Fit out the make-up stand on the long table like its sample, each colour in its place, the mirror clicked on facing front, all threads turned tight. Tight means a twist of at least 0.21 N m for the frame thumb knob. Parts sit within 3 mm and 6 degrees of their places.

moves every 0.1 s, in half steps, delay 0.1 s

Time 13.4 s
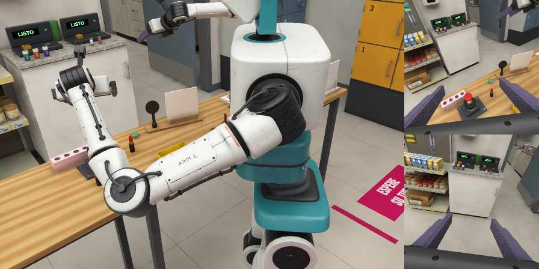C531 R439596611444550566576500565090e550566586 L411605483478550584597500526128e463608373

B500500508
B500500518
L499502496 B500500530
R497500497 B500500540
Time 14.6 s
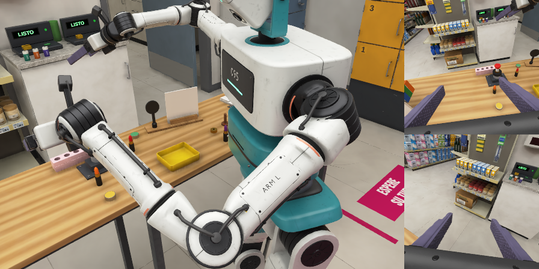C531 R381596547421550536541500591090e495566574 L410605420445550567577500564128e500608343

B500500572
B500500568
B500500562
B500500555
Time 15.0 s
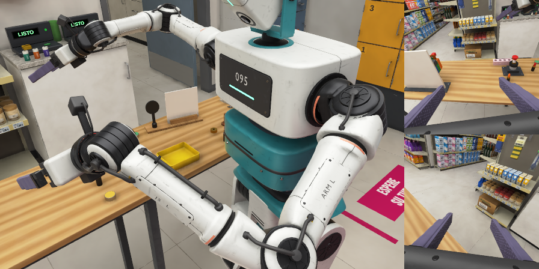C531 R363596507415550518520500598090e468566557 L420605389431550552560500580128e525608334

L499500502 B500500547
B500500537
R499500502 L499500502 B500500527
B500500516
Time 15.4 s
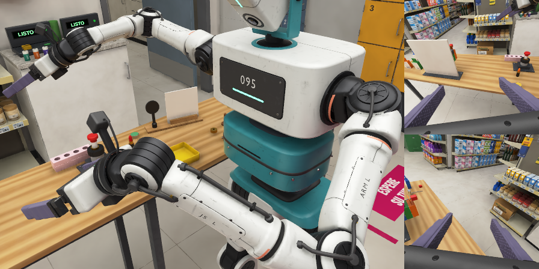C531 R357596481414550506507500600090e453566544 L429605372425550543549500587128e543608331

R501500504 L499500504500502500500 B500500506
hold
hold
hold
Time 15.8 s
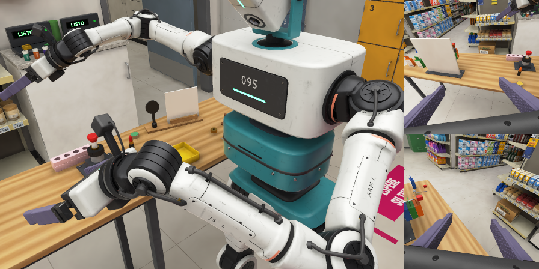C531 R357596478414550504505500600090e450567541 L430605370424550542548500588128e546608331

hold
R513516497501494498497
R527536493502486494492
R541552486502478492500
R553566481503472490486
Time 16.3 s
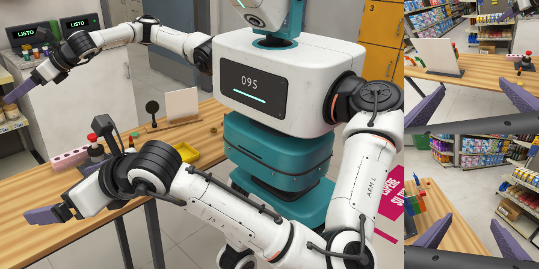C531 R360600477415552500500499600090e451574543 L430605370424550542548500588128e546608331

R560574479501468490500e544638512
R562578480503466488496
R565580483503466488500
R565578481503466488496
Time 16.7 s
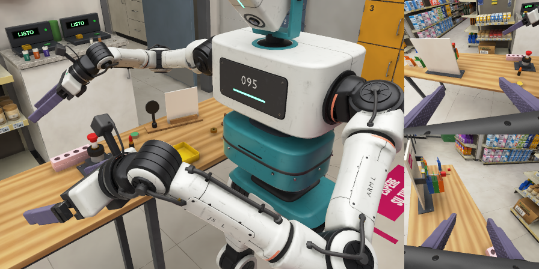C531 R372616473421559481476499597072e461602547 L430605370424550542548500588128e546608331

R565580481505468489500
R565580481505468489500
R567578481505466489500e556520515
R567578483505466489500
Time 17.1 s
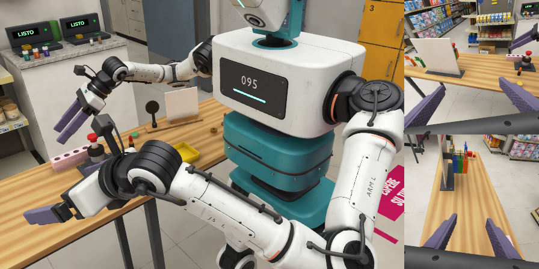C531 R385631469431565466455498589068e475616549 L430605370424550542548500588128e546608331

R567578483507466489500
R567578483509466490500
R568580486509466490500
R566578487507466489500
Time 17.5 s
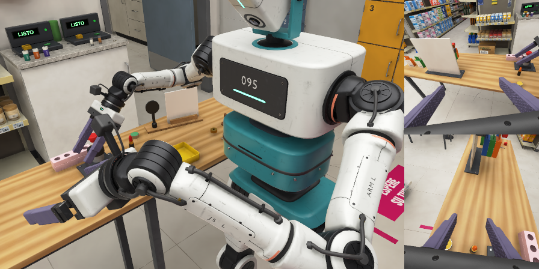C531 R402651465449572453431498572068e485617552 L430605370424550542548500588128e546608331

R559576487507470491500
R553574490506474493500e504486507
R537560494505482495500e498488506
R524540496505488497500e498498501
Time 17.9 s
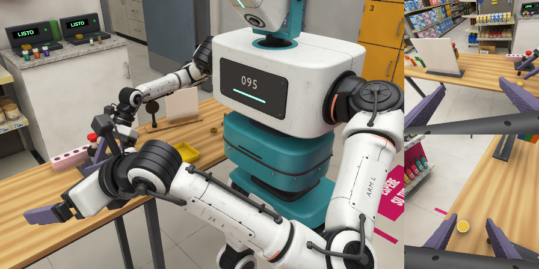C531 R414666462464577447417500556068e489615554 L430605370424550542548500588128e546608331

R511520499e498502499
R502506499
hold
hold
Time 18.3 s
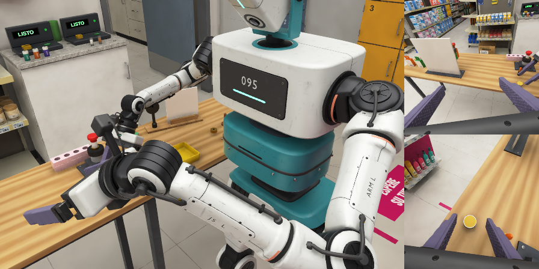C531 R419673462469579447413500550068e489615554 L430605370424550542548500588128e546608331

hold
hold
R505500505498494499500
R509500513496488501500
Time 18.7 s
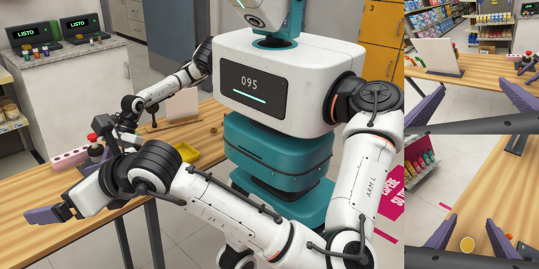C531 R419673462469579447413500550068e489615554 L430605370424550542548500588128e546608331

R511500522496484501500
R513500527496480501500e525494507
R513500527495478503500e531510500
R514502525495478503500e525510499
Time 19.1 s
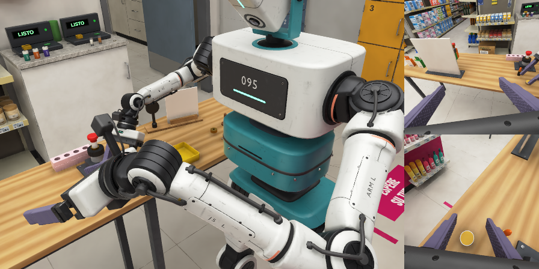C531 R421673466476577441408501539068e493613556 L430605370424550542548500588128e546608331

R511502520496482501500e514502502
R507500512498488501500e506498502
R505500505e504498501
hold
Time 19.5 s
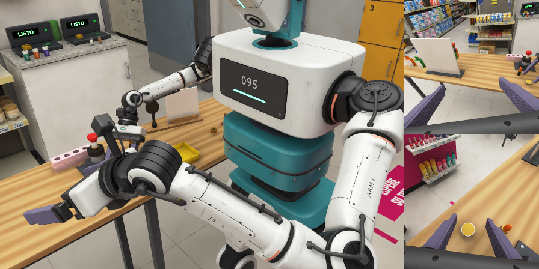C531 R423673470482575436404500527068e497614556 L430605370424550542548500588128e546608331

R500500500500500500500
hold
R499502502
R504518507
R510534509
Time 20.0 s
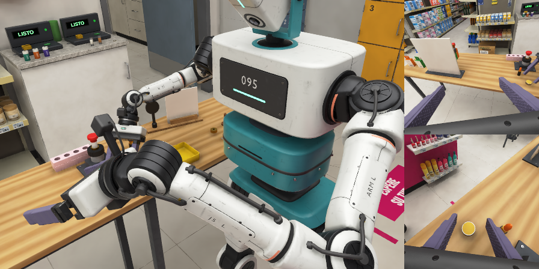C531 R424674471483574435403500526068e497614556 L430605370424550542548500588128e546608331

R506538500
R498534491
R496522493
hold
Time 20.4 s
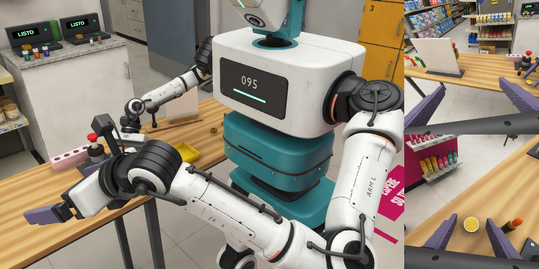C531 R425681471483574435403500526068e498616555 L430605370424550542548500588128e546608331

hold
hold
R500500500500500500462
hold
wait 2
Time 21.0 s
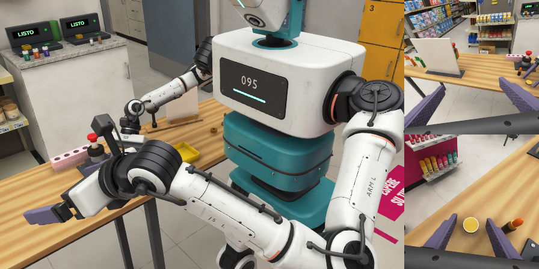C531 R424682470483574435403500526068e497617555 L430605370424550542548500588128e546608331

hold
hold
hold
hold
R502490501
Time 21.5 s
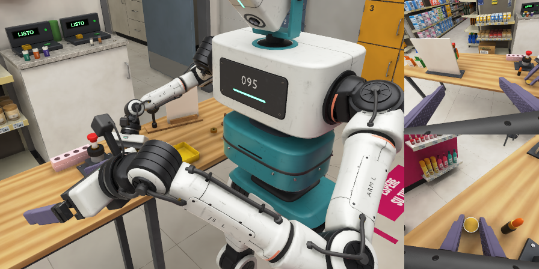C531 R424682470483574435403500526034e497617555 L430605370424550542548500588128e546608331

R502470501
R501448498
R499428498e506502500
R500420500e507506498
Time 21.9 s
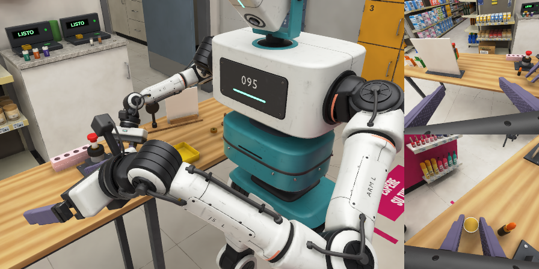C531 R425674470483574436403500526034e498615556 L430605370424550542548500588128e546608331

R500420500
R501432498e497508495
R500448500e499518489
R500468500e496510493
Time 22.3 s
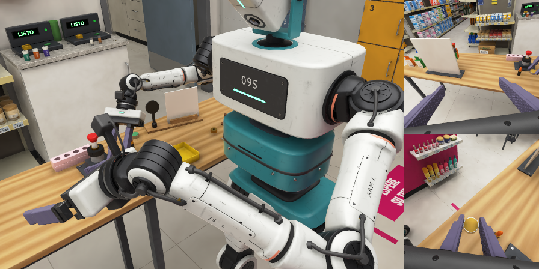C531 R425657470483574436403500526034e498616555 L430605370424550542548500588128e546608331

R500488500e498502499
hold
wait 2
B499500500
B495500500
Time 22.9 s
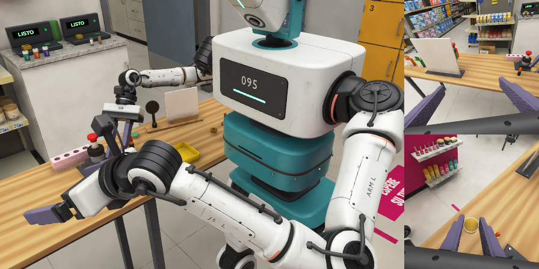C531 R425654470483574435403500526034e498617555 L430605370424550542548500588128e546608331

B490500500
B484500500
B479500500
B474500500
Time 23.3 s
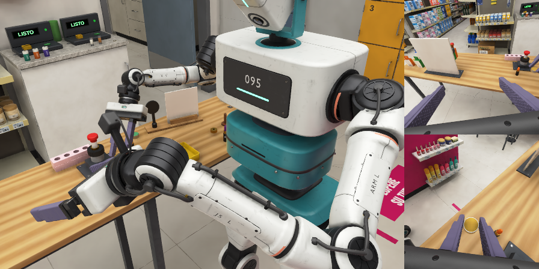C531 R428655473483574435403500526034e501617557 L433605373424550542548500588128e549608334

B470500500
B465500501
B460500501
B456500500
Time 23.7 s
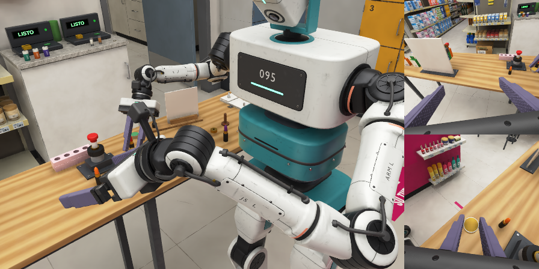C531 R438655481483574435403500526034e511617565 L444605381424550542548500588128e560608342

B452500500
B448500501
B445500501
B442500501
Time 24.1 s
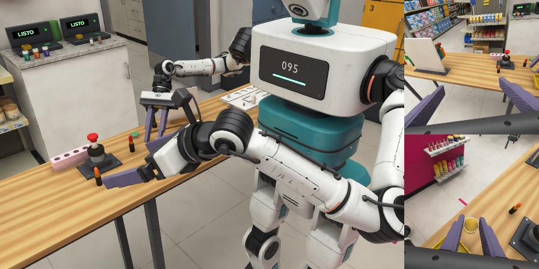C531 R455655494483574435403500525034e528617579 L460605394424550542548500588128e576608356

B439500501
B436500500
B433500500
B431500501
